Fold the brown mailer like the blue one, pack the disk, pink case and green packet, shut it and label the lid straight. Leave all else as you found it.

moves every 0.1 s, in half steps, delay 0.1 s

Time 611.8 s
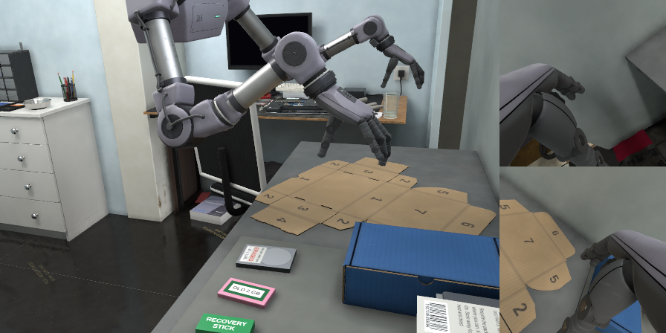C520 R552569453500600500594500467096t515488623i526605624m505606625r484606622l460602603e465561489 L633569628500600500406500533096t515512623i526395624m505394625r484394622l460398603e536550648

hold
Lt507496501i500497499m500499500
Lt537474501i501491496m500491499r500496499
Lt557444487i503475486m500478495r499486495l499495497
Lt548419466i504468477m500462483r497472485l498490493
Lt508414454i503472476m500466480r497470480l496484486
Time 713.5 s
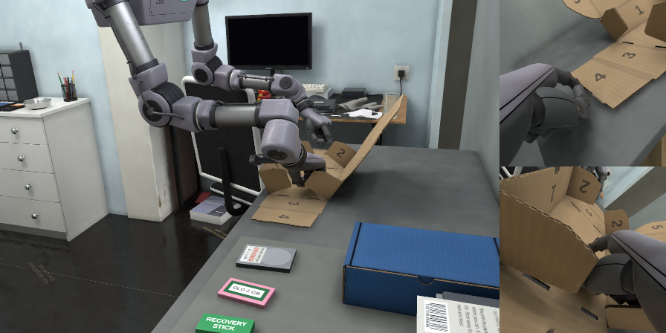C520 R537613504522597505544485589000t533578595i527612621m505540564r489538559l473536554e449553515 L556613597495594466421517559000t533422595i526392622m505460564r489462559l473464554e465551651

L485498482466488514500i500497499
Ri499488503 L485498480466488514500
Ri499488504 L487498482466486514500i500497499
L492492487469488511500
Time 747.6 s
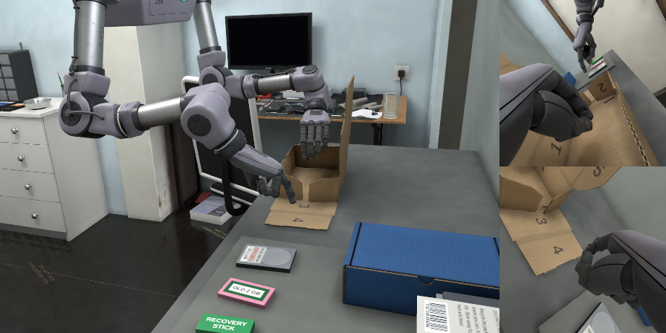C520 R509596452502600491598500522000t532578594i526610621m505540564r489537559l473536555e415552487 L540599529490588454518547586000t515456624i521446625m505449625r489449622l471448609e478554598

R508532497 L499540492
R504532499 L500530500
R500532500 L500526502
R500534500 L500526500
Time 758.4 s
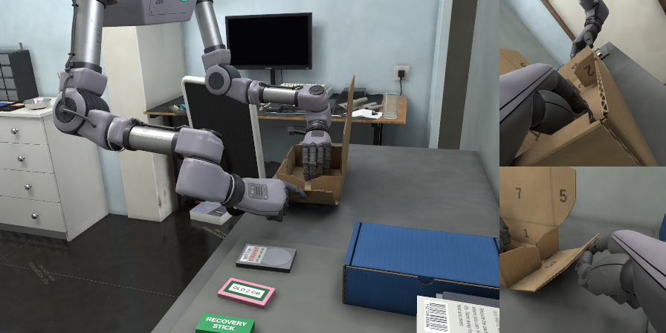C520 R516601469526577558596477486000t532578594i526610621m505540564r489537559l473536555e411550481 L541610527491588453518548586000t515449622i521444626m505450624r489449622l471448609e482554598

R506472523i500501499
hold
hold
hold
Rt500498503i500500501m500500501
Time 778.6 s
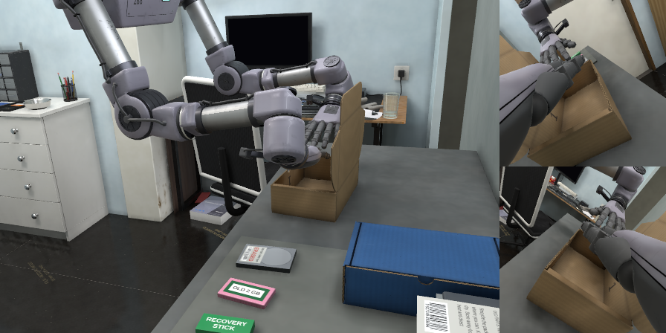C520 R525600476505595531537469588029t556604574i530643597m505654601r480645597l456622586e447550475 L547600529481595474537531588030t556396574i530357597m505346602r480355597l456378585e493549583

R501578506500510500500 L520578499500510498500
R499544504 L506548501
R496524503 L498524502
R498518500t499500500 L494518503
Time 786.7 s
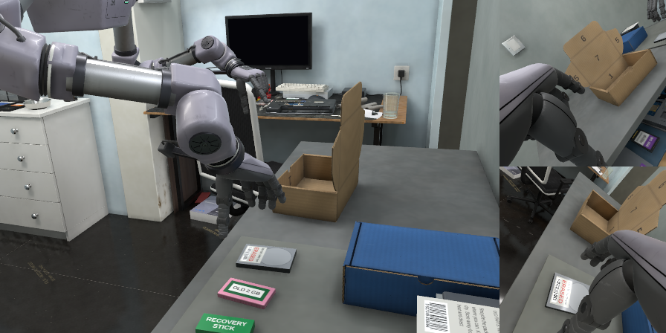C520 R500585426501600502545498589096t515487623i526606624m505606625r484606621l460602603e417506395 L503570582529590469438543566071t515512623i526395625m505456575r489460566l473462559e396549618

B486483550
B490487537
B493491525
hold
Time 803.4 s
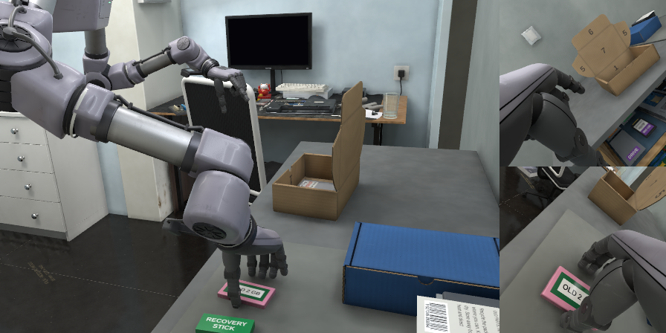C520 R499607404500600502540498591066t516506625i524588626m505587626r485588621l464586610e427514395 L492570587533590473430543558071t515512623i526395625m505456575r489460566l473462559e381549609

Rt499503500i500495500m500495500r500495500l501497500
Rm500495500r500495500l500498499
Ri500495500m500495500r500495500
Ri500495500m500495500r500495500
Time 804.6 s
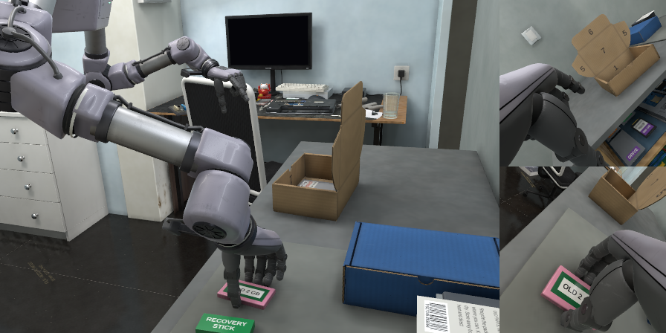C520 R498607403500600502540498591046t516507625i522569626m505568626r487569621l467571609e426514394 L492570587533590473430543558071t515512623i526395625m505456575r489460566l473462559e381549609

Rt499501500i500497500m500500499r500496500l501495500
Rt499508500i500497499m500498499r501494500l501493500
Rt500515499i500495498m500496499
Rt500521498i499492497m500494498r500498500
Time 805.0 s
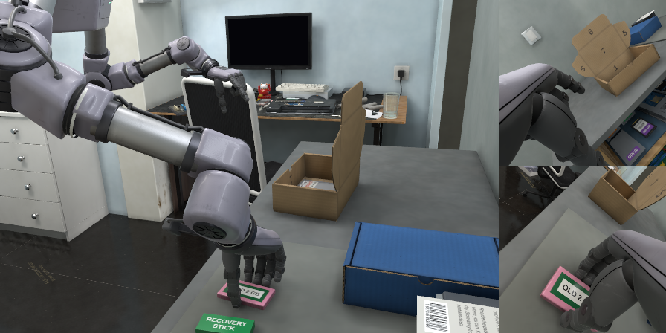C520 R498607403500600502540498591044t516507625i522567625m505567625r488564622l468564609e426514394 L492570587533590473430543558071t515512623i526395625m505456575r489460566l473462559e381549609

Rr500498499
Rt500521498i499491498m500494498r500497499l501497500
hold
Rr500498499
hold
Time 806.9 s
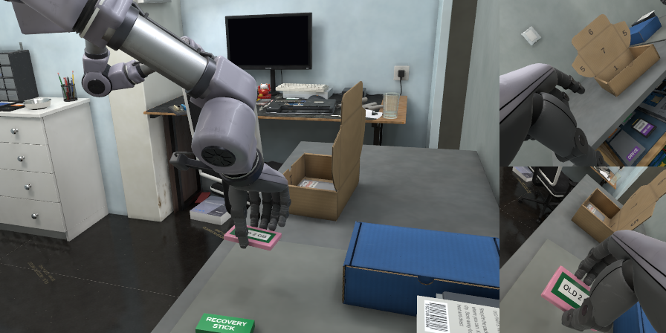C520 R503584417501600501540499591043t515509624i522567625m505566626r488564621l469560609e440479385 L492570587533590473430543558071t515512623i526395625m505456575r489460566l473462559e381549609

R518498590500502500500
R526498601
R534498614498504498500
R540500621t502521498
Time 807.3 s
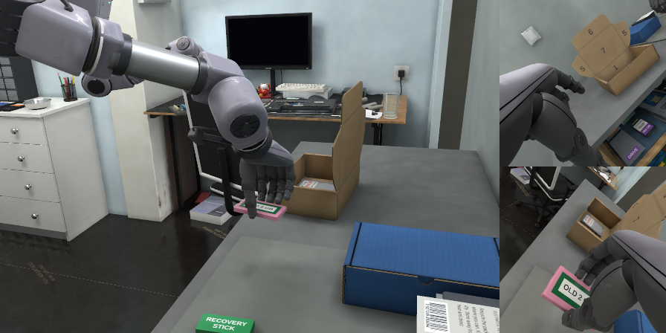C520 R508583438500600501541499591043t515509624i522567625m505567626r488564621l469560609e427513394 L491570587533591473430543558071t515512623i526395625m505456575r489460566l473462559e381549609

R543500621
R549502618
R551504615
R553506617
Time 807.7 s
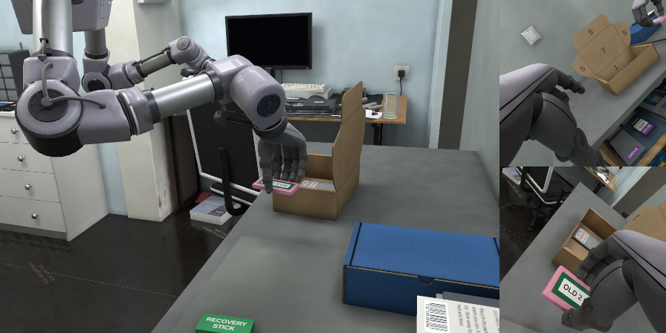C520 R517583463500600501542499591043t515509625i522567625m505567626r488564621l469560609e433546428 L491570587533591473430542558071t515512623i526395625m505456575r489460566l473462559e381549609

R553504615
R552504613
R553504615
R553504615
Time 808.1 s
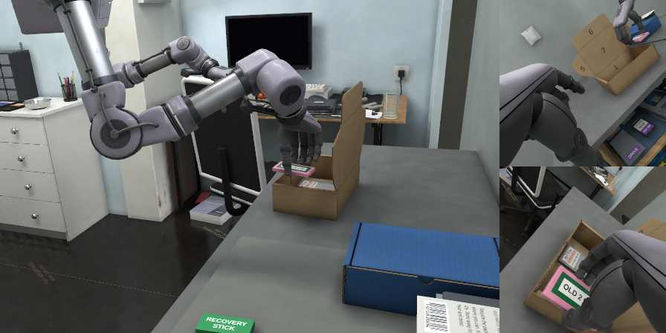C520 R529584488500600501542499591043t515509625i522567625m505567626r488564621l469560609e445554463 L491570587533591473430542558071t515512623i526395625m505456575r489460566l473462559e381549609

R554506611
R560522596502502498500t503520498i499490498m500492497
R560534573504500497500
R538526536
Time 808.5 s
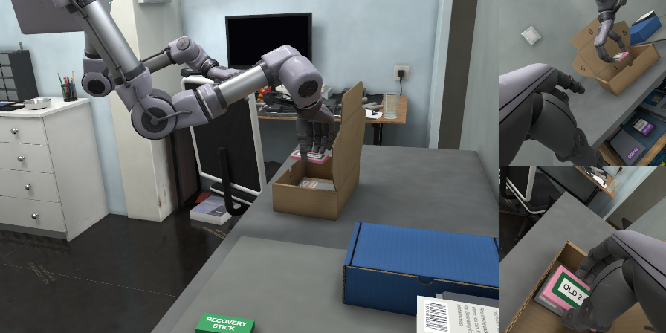C520 R541587510500600501543499590043t516509625i522567626m505567626r488564621l469560609e456549483 L492570587533591473430542558071t515512623i526395625m505456575r489460566l473462559e381549609

R514510512
hold
hold
hold
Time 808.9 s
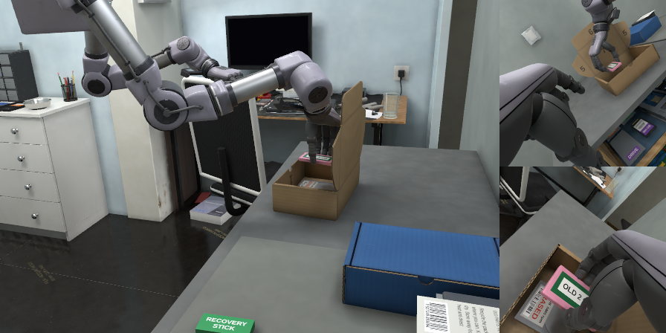C520 R544589513501600502542498591043t517509625i522567626m505566626r488563621l469560609e457548484 L491570587533591473430543558071t515512623i526395625m505456575r489460566l473462559e381549609

hold
R502500498
R502500498t500520498
R502500498
hold
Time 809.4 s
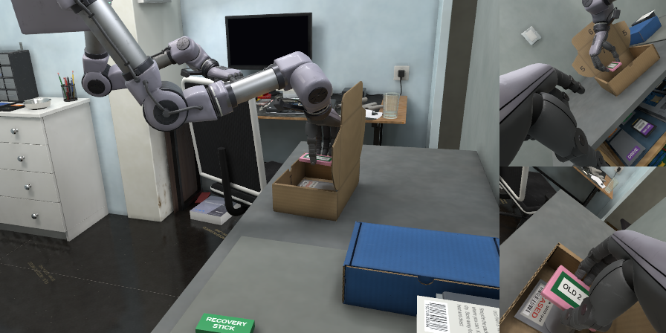C520 R545589513501600502542498591043t517509625i522567626m505567626r488563621l469560609e457548484 L492570587533590473430543558071t515512623i526395625m505456575r489460566l473462559e381549609

hold
hold
R500524502
R503550506500502500500
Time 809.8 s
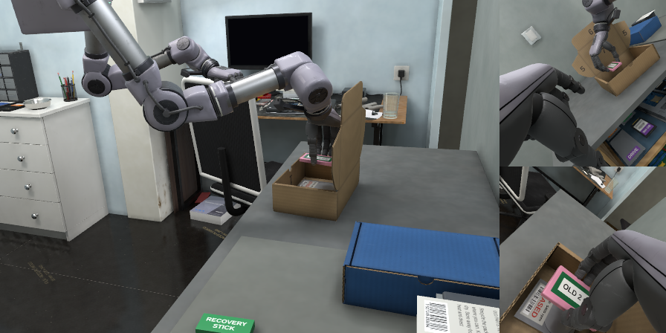C520 R545591513501600502542498591043t516509625i522567626m505567626r488564621l469560609e457548484 L492570587533590473430543558071t515512623i526395625m505456575r489460566l473462559e381549609

R503562508
R505556507
R503542504
R500528500
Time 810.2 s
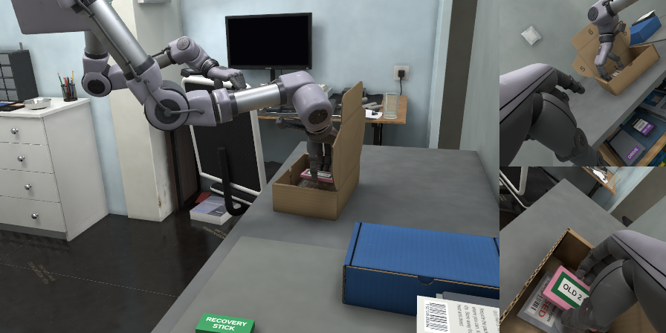C520 R545603514501600502543498590043t516509625i522567626m505567626r488564621l469560609e458547484 L492570587533590473430543558071t515512623i526395625m505456575r489460566l473462559e381549609

R500522498
R500518500
R500510500m500491497r500500501
hold
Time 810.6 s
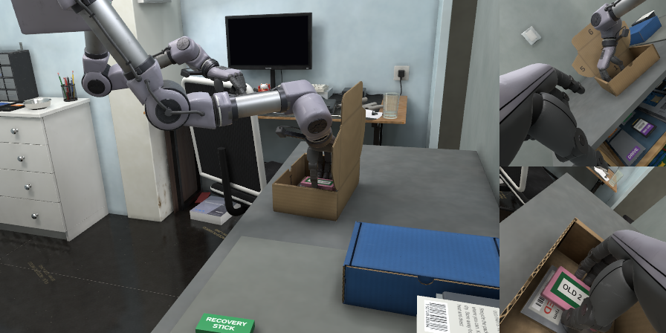C520 R546606514501600502543498590043t516509625i522567626m505566626r488563621l469560609e458547484 L492570587533590473430543558071t515512623i526395625m505456575r489460566l473462559e381549609

hold
R498504498t500510500i500495499m500496499
Rt500501500i500500501m500500499r500500499
R497504496t500499500i500501500m500501500r500501500l500501500
R497504494
R497504494t500499500i500501499m500501500r500502500l500502500
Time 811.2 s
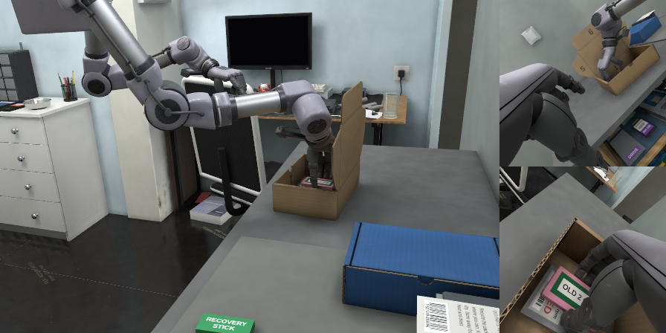C520 R546606514502600502543497590046t516507625i522569626m505568626r488564621l469561609e458548484 L492570587533590473430543558071t515512623i526395625m505456575r489460566l473462559e381549609

R495504495m500501500r500502500
R495504495t500495500i500505500m500505500r499506500l499505500
R495504495t499494499i501511499m500512499r499515501l498509500
R497504494t499493499i501513499m500514499r499516501l498511501
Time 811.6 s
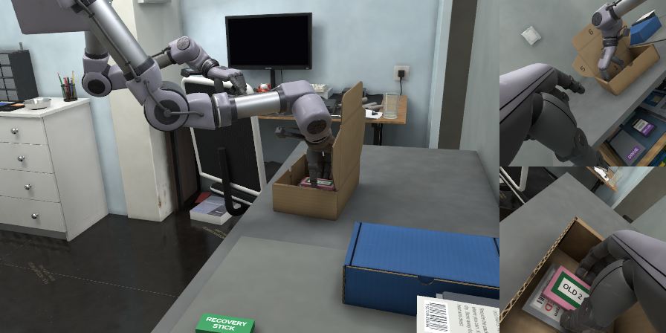C520 R545606513501600502543498590054t516505624i523575626m505574626r487572621l468567609e458548483 L492570587533590473430543558071t515512623i526395625m505456575r489460566l473462559e381549609

R497504494i501509500r499513500l497512500
R497504496t498495500m500509500r499506500l497512500
R498502498t499499500m500506500r500502500
R498500498t499501501l499505500
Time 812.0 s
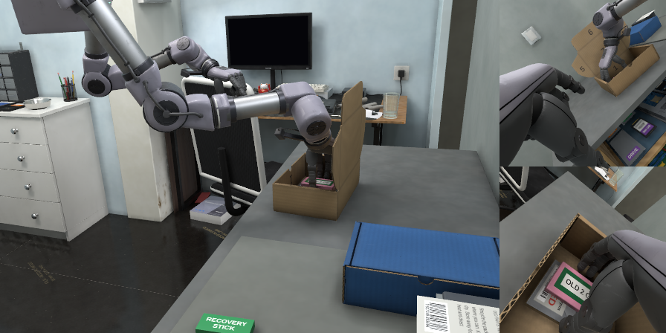C520 R545607512501600502543498590068t515501624i524584626m505585625r486584622l465582610e457548483 L491570587533590473430543558071t515512623i526395625m505456575r489460566l473462559e381549609

R498494498t500502501
R500458498m500501500
R497422496t500502500m500499500
R489404492t500502500m500498500
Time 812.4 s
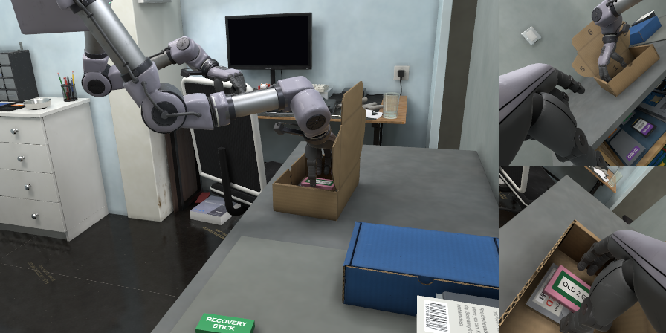C520 R544598512501600502543497590067t515503625i524584626m505586625r486584622l464584610e456549483 L491570587533590473430543558071t515512623i526395625m505456575r489460566l473462559e381549609

R473412480498500502500t500503500m500497500
R455438446496500503500
R444468414496500503500t500503500
R440488390t500503500
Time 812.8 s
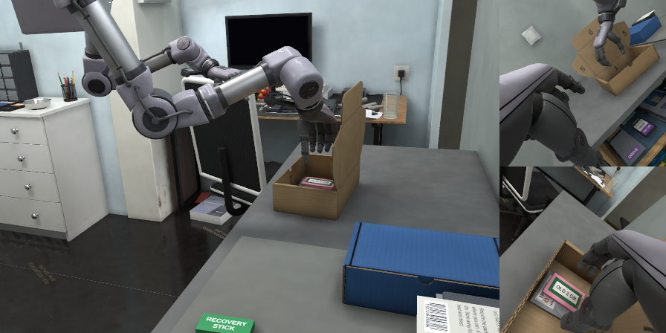C520 R536584501501600500543499590063t515506625i524584626m505583625r486584622l464584610e449552475 L492570587533590473430543558071t515512623i526395625m505456575r489460566l473462559e381549609

R443496385t500503500
R445498381t500503500
R445498385
R443498383
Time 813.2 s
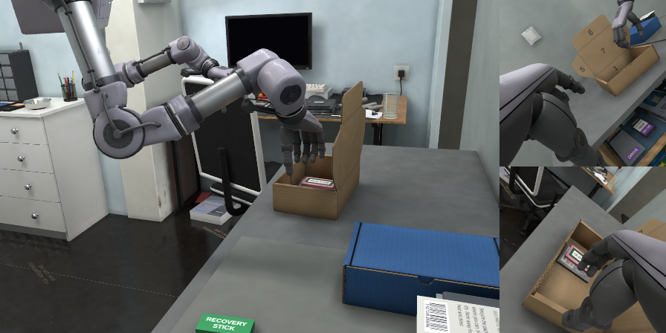C520 R524583477501600500543500590059t515509625i524584626m505583625r486584622l464584610e438552444 L491570587533590473430543558071t515512623i526395625m505456575r489460566l473462559e381549609

R445496383i500501500m500501500r500501500l500501500
R447498385
R449498385500498502500
R453500382502494500500
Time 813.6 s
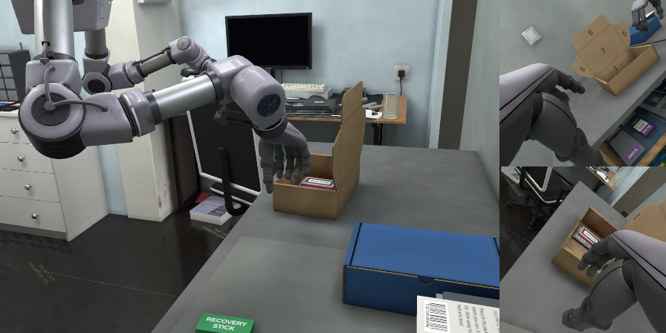C520 R512583452500600500542500591060t515510625i524584626m505584625r486585622l464585610e427530407 L491570587533590473430543558071t515512623i526395625m505456575r489460566l473462559e381549609

R459500379502492500500
R467500392502494500500
R473500407502494500500
R477500417500494500500
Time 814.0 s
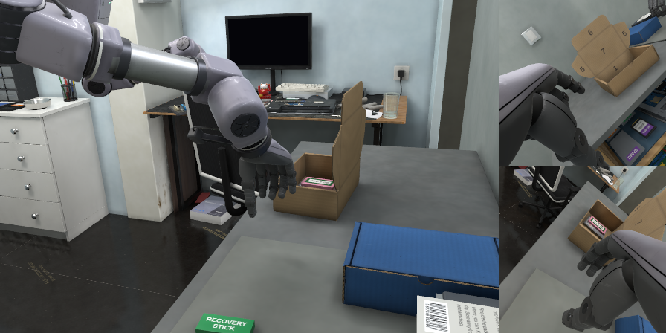C520 R504583429501600501538499593060t515510625i524584626m505584625r486585622l464585610e433490386 L491570587533590473430543558071t515512623i526395625m505456575r489460566l473462559e381549609

R477500419500494502500
R475500419502494502500
R473500417502494502500
R472496401502492502500e545466515
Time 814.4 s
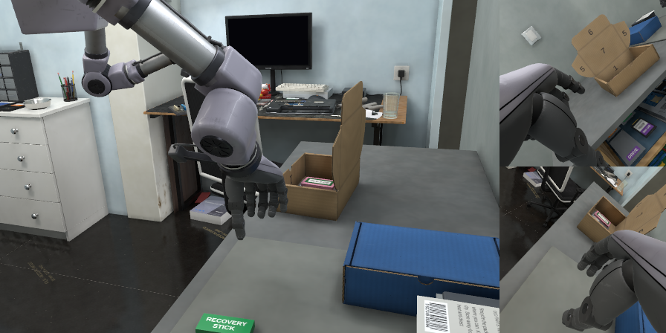C520 R499584411500600501534499594060t515510625i524584626m505584625r486585622l464585610e447471387 L491570587533590473430543558071t515512623i526395625m505456575r489460566l473462559e381549609

R466496390504490501500e493510497
R461500383502492500500e453542485
R461512393500494498500e431566485
R472536427
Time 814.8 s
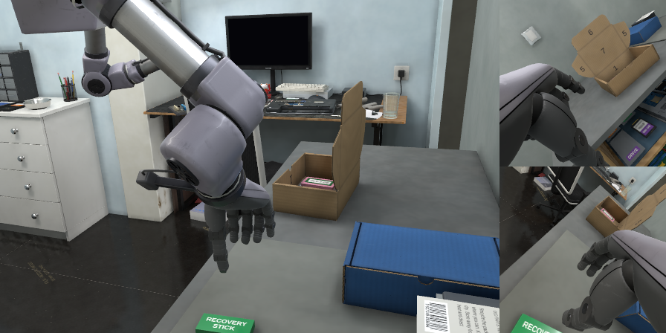C520 R492584387501600503528497596060t515510625i524584626m505584625r486585622l464585610e441477385 L491570587533590473430543558071t515512623i526395625m505456575r489460566l473462559e381549609

R486562466500498502500
R496566490
R500540498
hold
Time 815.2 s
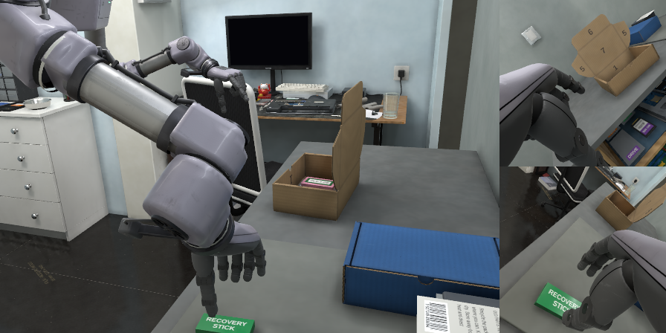C520 R490595382501600504527496596060t515510625i524584626m505584625r486585622l464585610e431499388 L491570587533591473430542558071t515512623i526395625m505456575r489460566l473462559e381549609

R502500500
hold
R502508502
R502528500500498500500
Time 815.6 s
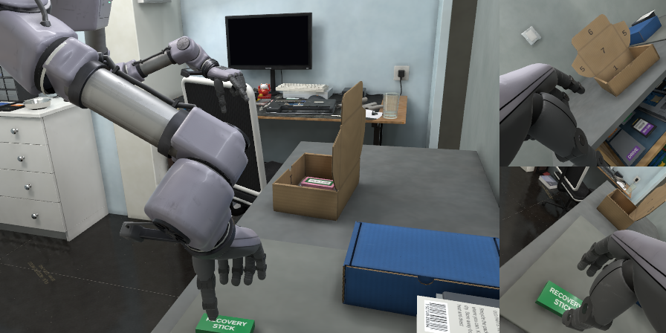C520 R490596382501600503527497596060t515510625i524584626m505584625r486585622l464585610e431500389 L491570587533590473430543558071t515512623i526395625m505456575r489460566l473462559e381549609

R502544502
R503548504500498500500
R502540502
R502530500
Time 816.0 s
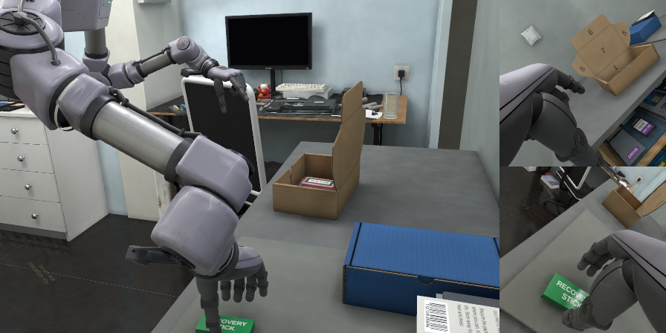C520 R490605382500600503526497597060t515510625i524584626m505584625r486585622l464585610e433513395 L491570587533591473430543558071t515512623i526395625m505456575r489460566l473462559e381549609

R500522498
hold
hold
R500504502
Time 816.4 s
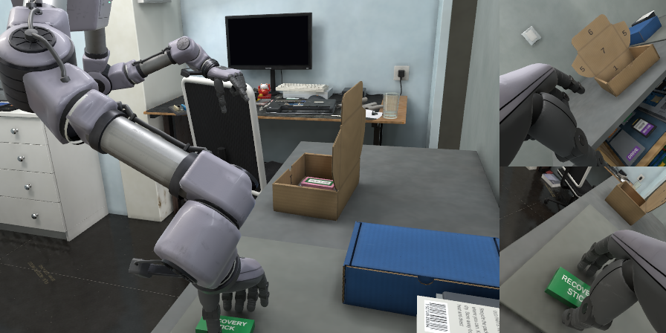C520 R490607382500600503526497597059t515510625i524584626m505584625r486585622l464585610e434515396 L492570587533590473430543558071t515512623i526395625m505456575r489460566l473462559e381549609

Rt500501500i500498500m500497500r500497500l500498500
Rt499504500i500496500m500495500r500495500l501496500
Ri500496500m500495500r500495500
R498502502i500496500m500495500r500495500l501497500
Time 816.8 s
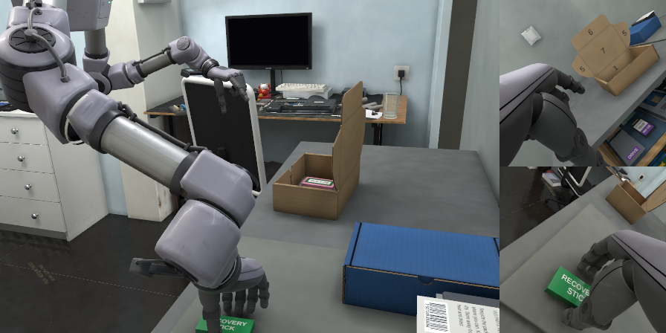C520 R490607381500600502526498597054t516511625i524581626m505580625r486580622l465581610e434515396 L491570587533590473430543558071t515512623i526395625m505456575r489460566l473462559e381549609

Rt499504500i500495500m500495500r500495500l501497500
Ri500495500m500495500r500495500l501497500
Ri499494500m500495500r500495500l501497500
Rt500504500i499494500m500495500r500495500l501497500
